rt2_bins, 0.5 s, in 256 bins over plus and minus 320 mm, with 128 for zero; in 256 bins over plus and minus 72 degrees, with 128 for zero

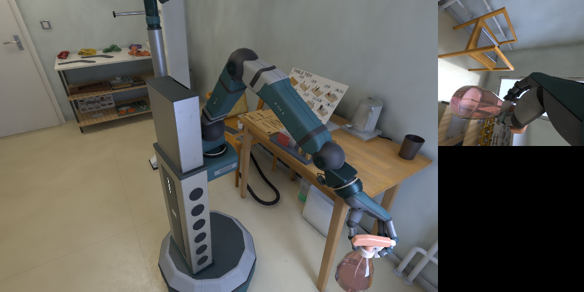R 100 -654 941, -44 -43 -79, 70 -71 -1, 31, tips 16 21 124, 23 62 123, 8 74 125. Base. Camera -386 -752 1475, 45 70 -56, 84 -55 -2

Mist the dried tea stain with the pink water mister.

0 174 128 127 128 128 145 212 128 128 128 128 128 128 128 128 128 128 128 128
